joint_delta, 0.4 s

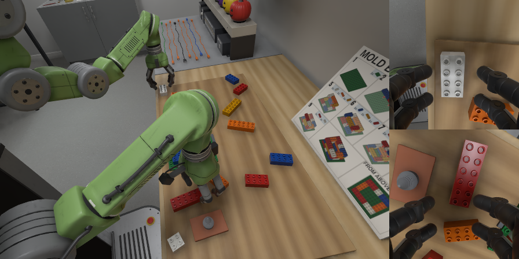R joints -14 -39 78 76 119 150 26, 391 -116 883, 0 1 -100, -29 96 1, 41, tips 18 -28 146, 18 29 146, -18 29 146, -18 -29 146. L joints 36 -14 66 56 126 140 -99, 415 443 859, 0 0 -100, 99 -15 0, 49, tips 19 33 147, 18 -33 147, -18 -33 147, -18 33 147. Torso joints 699. Base. Camera 329 -362 1356, 17 67 -72, 94 -34 -9

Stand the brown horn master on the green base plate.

R623495485525481516554499t500500500i500500500m500500500r500500500 L500500500500499500500501t500500500i500500500m500500500r500500500 B500500500
